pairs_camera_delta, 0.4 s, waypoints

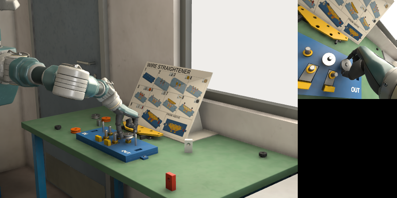R -84 140 1749, 3 98 21, 88 -12 46, 24, tips 15 20 124, 15 73 125, 7 45 62, -10 43 56, -22 42 51. Base. Camera 602, -2 -97 -23

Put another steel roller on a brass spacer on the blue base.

position x=+0 y=+10 z=+2 grip=-14 thumb thumb_x=+0 thumb_y=+2 thumb_z=-1 index index_x=+0 index_y=-2 index_z=+0 middle middle_x=+0 middle_y=+0 middle_z=+0 ring ring_x=+0 ring_y=+0 ring_z=+0 little little_x=+0 little_y=+0 little_z=+0
